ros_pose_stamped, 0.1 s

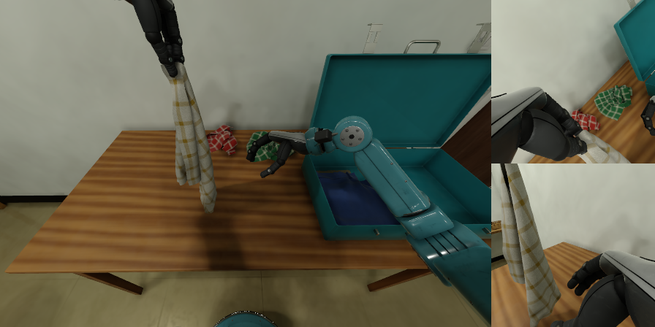R 476 -32 251, -33 66 -68, 88 48 4, 50, tips 15 14 124, 21 79 125, 4 79 125. L 495 126 483, -3 -14 -99, -98 20 0, 0, tips 14 -39 125, 21 -52 126, 4 -51 125. Base. Head 0 46. Camera 158 0 581, 70 0 -72, 0 -100 0
right_pose: {position: {x: 0.4765, y: -0.0323, z: 0.2513}, orientation: {x: -0.459, y: -0.792, z: -0.222, w: 0.336}}
right_gripper: {position: 0.0502}
right_thumb: {thumb_x: 0.0153, thumb_y: 0.0142, thumb_z: 0.1239}
right_index: {index_x: 0.0212, index_y: 0.0793, index_z: 0.1251}
right_middle: {middle_x: 0.0042, middle_y: 0.0794, middle_z: 0.1253}
left_pose: {position: {x: 0.4952, y: 0.1257, z: 0.4829}, orientation: {x: 0.632, y: -0.772, z: 0.044, w: 0.054}}
left_gripper: {position: 0.0000}
left_thumb: {thumb_x: 0.0139, thumb_y: -0.0387, thumb_z: 0.1253}
left_index: {index_x: 0.0211, index_y: -0.0521, index_z: 0.1261}
left_middle: {middle_x: 0.0038, middle_y: -0.0508, middle_z: 0.1252}
base: {forward: 0.0000, left: 0.0000, turn_left: 0.000}
head: {pan: 0.000, tilt: 0.797}

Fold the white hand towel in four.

right_pose: {position: {x: 0.4763, y: -0.0419, z: 0.2360}, orientation: {x: -0.464, y: -0.756, z: -0.257, w: 0.384}}
right_gripper: {position: 0.0498}
right_thumb: {thumb_x: 0.0154, thumb_y: 0.0143, thumb_z: 0.1239}
right_index: {index_x: 0.0211, index_y: 0.0790, index_z: 0.1250}
right_middle: {middle_x: 0.0042, middle_y: 0.0795, middle_z: 0.1252}
left_pose: {position: {x: 0.4953, y: 0.1258, z: 0.4829}, orientation: {x: 0.633, y: -0.771, z: 0.044, w: 0.054}}
left_thumb: {thumb_x: 0.0157, thumb_y: -0.0513, thumb_z: 0.1210}
left_index: {index_x: 0.0200, index_y: -0.0416, index_z: 0.1220}
left_middle: {middle_x: 0.0041, middle_y: -0.0490, middle_z: 0.1245}
base: {forward: 0.0000, left: -0.0001, turn_left: 0.000}
head: {pan: 0.000, tilt: 0.796}
